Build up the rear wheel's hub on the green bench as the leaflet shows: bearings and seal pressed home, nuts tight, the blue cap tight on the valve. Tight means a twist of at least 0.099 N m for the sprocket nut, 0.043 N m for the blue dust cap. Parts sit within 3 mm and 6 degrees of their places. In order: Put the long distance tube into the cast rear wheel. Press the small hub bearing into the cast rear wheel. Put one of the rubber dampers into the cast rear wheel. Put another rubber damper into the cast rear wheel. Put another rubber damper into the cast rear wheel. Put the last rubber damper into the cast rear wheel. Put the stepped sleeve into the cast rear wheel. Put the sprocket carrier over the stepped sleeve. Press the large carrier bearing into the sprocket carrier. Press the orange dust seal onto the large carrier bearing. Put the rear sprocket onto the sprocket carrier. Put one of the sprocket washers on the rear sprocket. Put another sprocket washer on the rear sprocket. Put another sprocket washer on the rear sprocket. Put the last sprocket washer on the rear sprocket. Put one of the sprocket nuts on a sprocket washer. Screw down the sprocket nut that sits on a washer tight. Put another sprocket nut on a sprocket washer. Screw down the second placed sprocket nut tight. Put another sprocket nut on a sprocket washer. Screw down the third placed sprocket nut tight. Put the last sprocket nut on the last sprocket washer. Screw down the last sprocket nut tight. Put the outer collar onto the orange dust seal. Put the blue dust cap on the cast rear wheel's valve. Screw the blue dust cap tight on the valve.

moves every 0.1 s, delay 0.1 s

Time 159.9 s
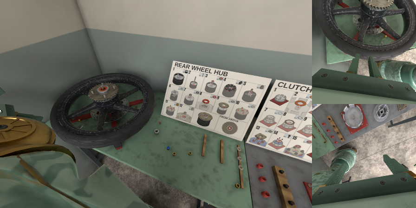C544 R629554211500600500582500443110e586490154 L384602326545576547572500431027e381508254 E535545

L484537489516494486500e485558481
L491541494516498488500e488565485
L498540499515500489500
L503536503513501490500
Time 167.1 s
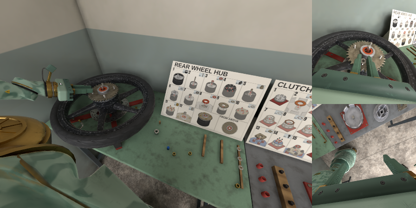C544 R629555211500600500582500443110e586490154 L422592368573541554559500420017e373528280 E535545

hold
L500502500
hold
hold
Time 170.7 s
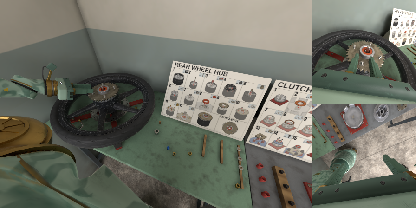C544 R629554211500600500582500443110e586490154 L424590368571547553560500420030e375523280 E535545

L537491483482493521500e549427524
L536497484484495518500e553440527
L529501487489497512500
L522502489493497507500
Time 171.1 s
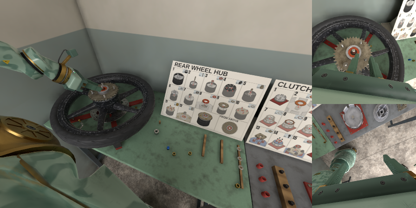C544 R629554211500600500582500443110e585490154 L438586361547577543568500427030e393493288 E535545

L520501490494497506500
L521501490493498506500
L521502490493498505500e525488510
L518501491494498504500e510496505
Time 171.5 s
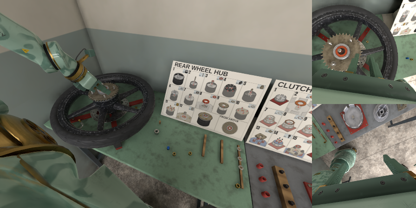C544 R629554211500600500582500443110e585490154 L447587356535587536571500430030e411482296 E535545

L515501492495498503500e504500504
L513501493496498503500e503501505
L514501494495498504500e503501506
L514501494495498504500e505500507
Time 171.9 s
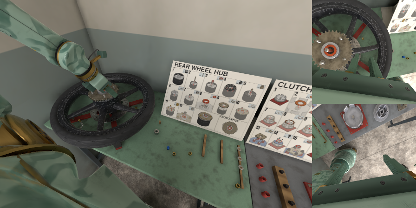C544 R629554211500600500582500443110e585490154 L454588352528591529573499432030e415481298 E535545

L513501493496498504500e507500507
L513501492496498504500e507500507
L515501492495497504500e508501509
L530503485491495506500e518502518
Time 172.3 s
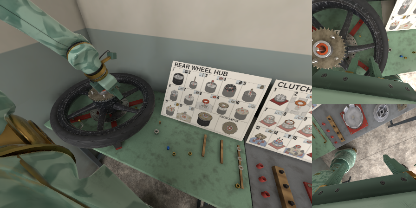C544 R629554211500600500582500443110e585490154 L460588349521595524575500434030e418481301 E535545

L548504477487494509500e529506529
L556505474487493509500e534512535
L558504473489492507500e533517536
L559504473491492505500e532523536
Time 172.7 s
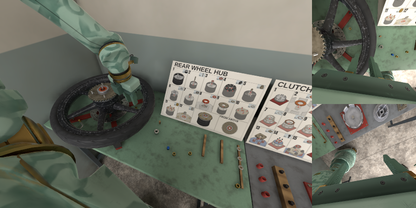C544 R629554211500600500582500443110e585490154 L478590341507599510581501441030e429483312 E535545

L558504474494492503500e531529536
L556504475496492501500e528533534
L553503477497493499500e527540533
L544503481498494499500e522542529
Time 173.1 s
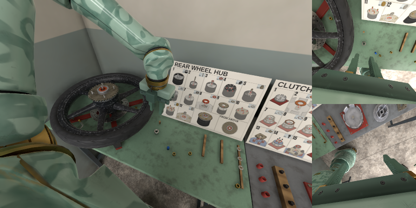C544 R629554211500600500582500443110e585490154 L503591329499600502588502452030e445495327 E535545

L535503485499495499500e519542524
L524502490499497499500e512534517
L515501494499498499500e506524511
Le503515506
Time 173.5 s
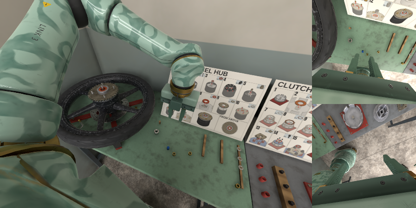C544 R629554211500600500582500443110e585490154 L519592323499600500591501458030e453511337 E535545

L502500499
L500500499
hold
hold
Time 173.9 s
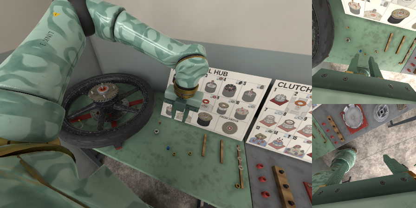C544 R629554211500600500582500443110e585490154 L521593322500600500591500459030e454515339 E535545

hold
B500497500
B501488501
B501476502
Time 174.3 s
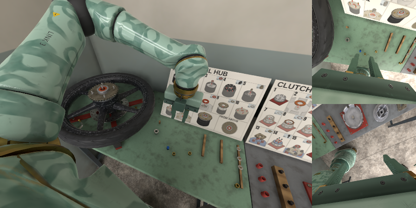C544 R629554211500600500582500443110e585490154 L521593322500600500591500459030e454515339 E535545

B502466503
B502461503
B502461503
B502466503
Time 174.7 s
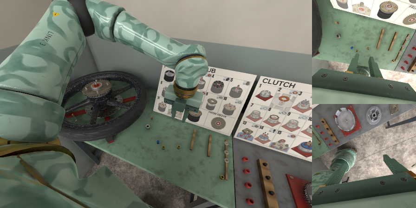C544 R629555211500600500582500443110e583490156 L521593322500600500591500459030e452515340 E535545

B502475502
hold
hold
hold
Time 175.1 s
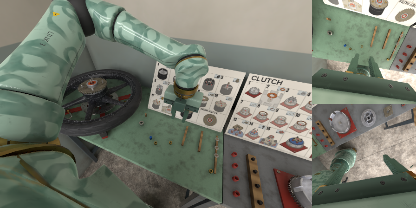C544 R629555212499600500582500443110e585490155 L520593322500600500591500459030e453515339 E535545

hold
hold
hold
hold
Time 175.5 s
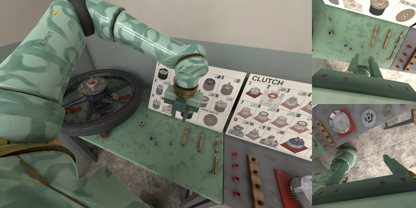C544 R629555211500600500582500443110e585490154 L521593322500600500591500459030e454515339 E535545

hold
hold
hold
L494499502
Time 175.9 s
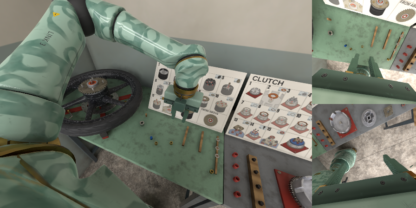C544 R629554211500600500582500443110e585490154 L521593322500600500591500459030e454515339 E535545

L487498506
L476497511
L465496515
L456495520e452503496
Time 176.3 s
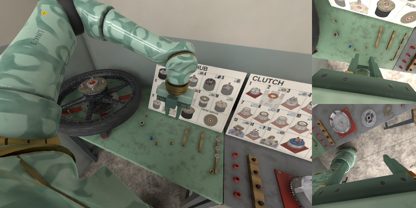C544 R629555211500600500582500443110e585490154 L513592326500600500591500459030e448515339 E535545

L449495523e444506492
L446495525e442508487
L446495525e444514484
L446495524
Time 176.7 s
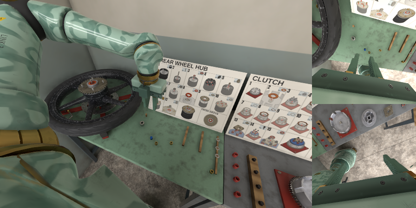C544 R629554211500600500582500443110e586490154 L491590336501600500591499459030e424517335 E535545

L445495524
L445494525
L446494525
L445495525501500502500
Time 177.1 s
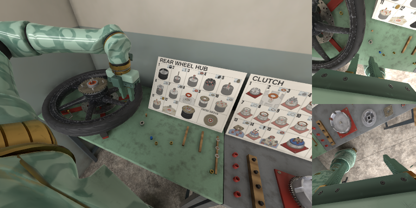C544 R629554211500600500582500443110e586490154 L468587347501600500591498459030e401527326 E535545

L446495525
L450495523500500502500
L454496520e489531488
L462497516
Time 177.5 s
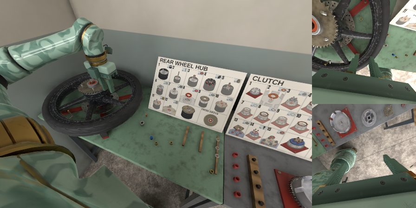C544 R629554211500600500582500443110e586490154 L446585358502600500591498459030e389545316 E535545

L470497513
L479497509
L487498505
L494499503
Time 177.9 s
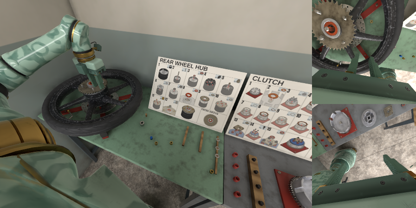C544 R629554211500600500582500443110e585490154 L434584362501600500591499459030e386551313 E535545

hold
hold
hold
Le501502501
Le502508501
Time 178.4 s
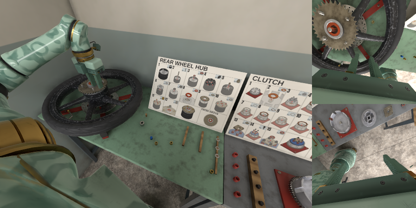C544 R629554211500600500582500443110e585490154 L433584363500600500591500459030e386551313 E535545

Le503510502
Le503510502
Le504510503
L500499500
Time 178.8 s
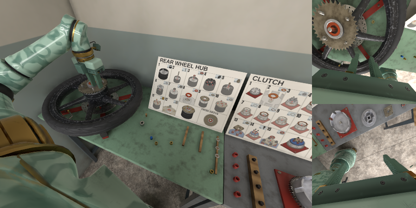C544 R629554211500600500582500443110e585490154 L433584363500600500591500459030e387555313 E535545

Le502504501
hold
hold
hold
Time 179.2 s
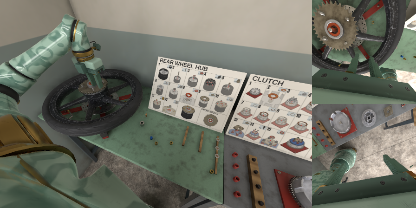C544 R629555211500600500582500443110e586490154 L433584363500600500591500459030e388557314 E535545

hold
L505501497
L513503495e501495503
L525507491e503491506
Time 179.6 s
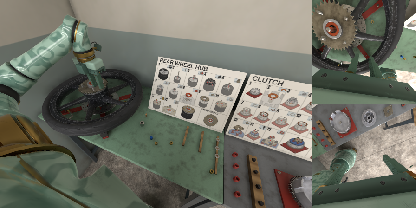C544 R629555211500600500582500443110e586490154 L435585362500600500591500459030e388558314 E535545

L535510488
L538511487
L538511487e515507515
L539511487500499499500e521518518
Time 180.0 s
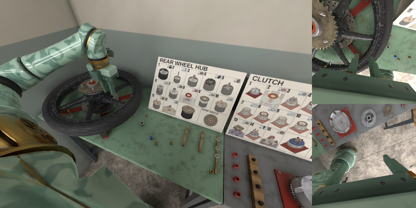C544 R629555211500600500582500443110e585490154 L449589357499600500591501459030e391553318 E535545

L546513484e529524521
L553515482
L556516481
L556516480
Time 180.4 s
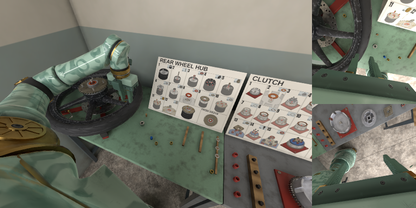C544 R629555212500600500582500443110e586490154 L470596350499600500592500460030e403563327 E535545

L556516480
L555516480
L555517480
L555517480500499500500
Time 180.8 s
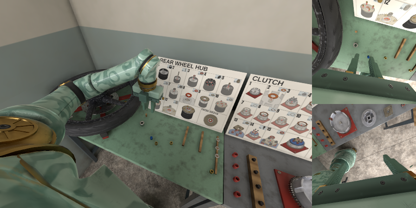C544 R629555211500600500582500443110e585490154 L495603341499600500592501460030e425573335 E535545

L555517481
L555516481
L555517480e550503500
L556517480e549498498
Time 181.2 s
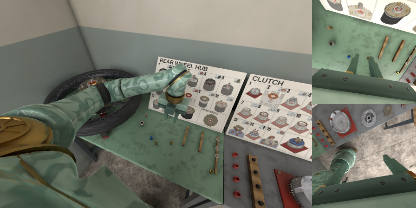C544 R629555211500600500582500443110e585490154 L519610333498600500592502461030e448576338 E535545

L556517480500499498500e549494496
L555516480e549490493
L555517481e550488489
L555517481e551486485
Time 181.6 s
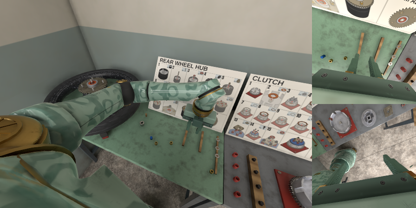C544 R629554211500600500582500443110e585490154 L544618324498600500592502461030e470572336 E535545

L552516482500499499500e548487481
L547514484e543489478
L538513487e534495477
L528513490
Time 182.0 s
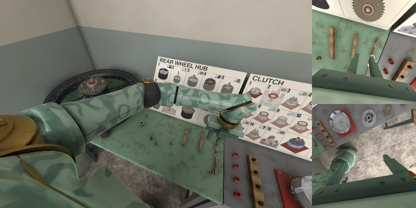C544 R629554211500600500582500443110e585490154 L565624316498600500592502462030e492566328 E535545

L517511494
L508510497
L502506499
L500502500
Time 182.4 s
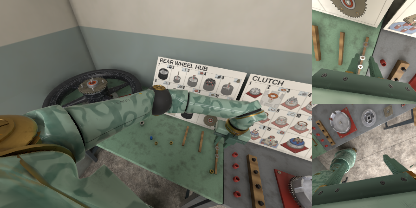C544 R629555211500600500582500443110e585490154 L572629314498600500592502462030e500567321 E535545

hold
hold
hold
L499505501500499499500
L498510502
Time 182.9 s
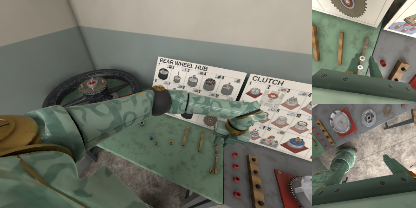C544 R629555211500600500582500443110e585490154 L572629314499600500592501462030e500568320 E535545

L498511501
L499510500500500500495
hold
L500501500
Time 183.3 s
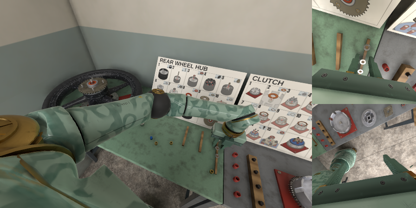C544 R629555211500600500582500443110e585490154 L571634314500600500593500463025e500570320 E535545

hold
L499500500500500500485
hold
L500499500
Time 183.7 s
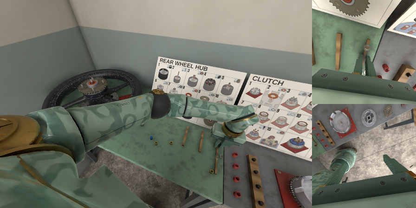C544 R629555211500600500582500443110e585490154 L571634315500600500593500463009e500570320 E535545

L500493500
L498487500
L490482504
L480481510
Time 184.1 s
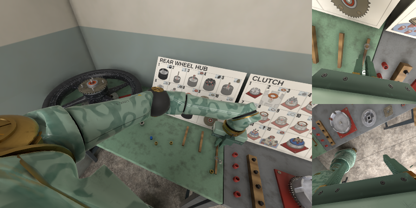C544 R629555211500600500582500443110e585490154 L570631315500600500593500463009e499569321 E535545

L466482518
L455484523
L448484526
L447484526
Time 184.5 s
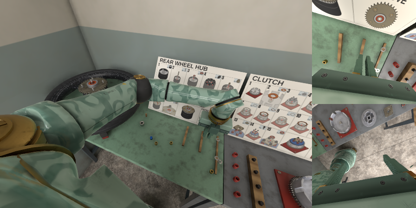C544 R629555211500600500582500443110e585490154 L555623323500600501593500463009e485565332 E535545

L446484526
L446484527
L446483527e446491511
L446483527
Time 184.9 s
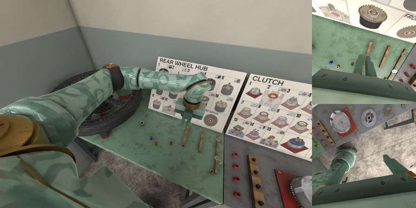C544 R629554211500600500582500443110e585490154 L531616335500600501593500462009e462560342 E535545

L446484527499500501500
L446484527
L445483528
L446484527
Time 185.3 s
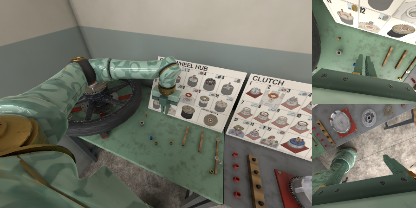C544 R629554211500600500582500443110e585490154 L508609347500600500593500462009e438555343 E535545

L446484527
L446483528
L446483528
L447484527
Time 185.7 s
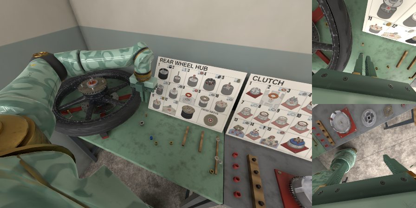C544 R629554211500600500582500443110e585490154 L484601360500600500593500462009e417549338 E535545

L446484527
L446483527
L447484527
L447485527
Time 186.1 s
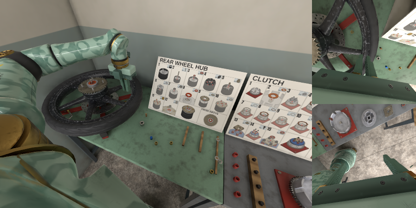C544 R629554211500600500582500443110e585490154 L461594372500600500593500462009e403545330 E535545

L446485527
L445487527
L445491528
L445494528
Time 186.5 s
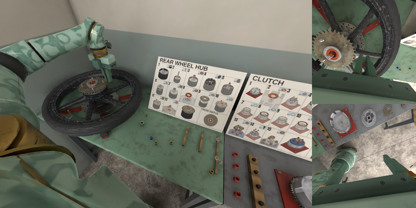C544 R629554211500600500582500443110e585490154 L437588384501600499593499462009e397543325 E535545

L448499526
L453504524
L462509519
L472512514
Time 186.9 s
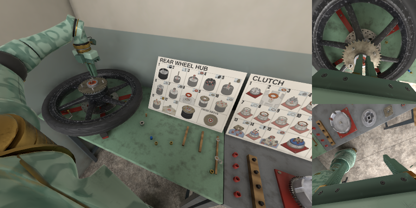C544 R629554211500600500582500443110e585490154 L416589395501600499593499462009e397543325 E535545

L484512509
L493509504
L498505502
hold
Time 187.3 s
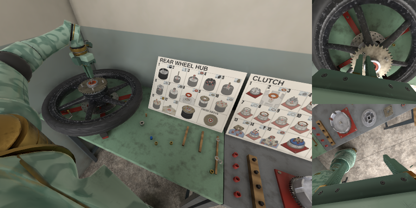C544 R629554211500600500582500443110e585490154 L409594398500600499593499462009e399544327 E535545

L500500500
hold
hold
L501493499
L502486498500500500521
